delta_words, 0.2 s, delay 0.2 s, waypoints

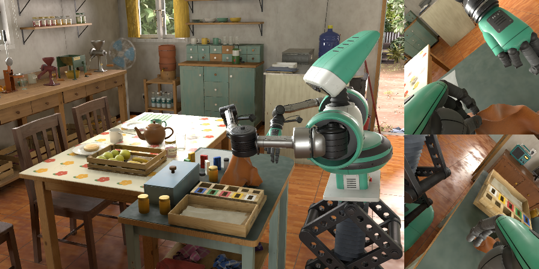R 331 689 1856, -1 100 1, -34 0 -94, 52, tips 15 14 124, 24 80 125, 7 80 125, -10 40 66, -21 39 59. L 154 625 1827, 1 100 -1, -36 0 -93, 0, tips 21 -48 123, 23 -64 124, 5 -37 119, -10 -43 56, -22 -41 51. Base. Camera 1594, -1 29 96, 100 2 0

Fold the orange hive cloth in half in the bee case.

R left 49 down 9 near 50 cw 1 open 5t500497500i500503500m500502500r500501500l500500501 L right 0 tipaway 0t499471482i498514495m499506496r500501500l500500500 B500499500
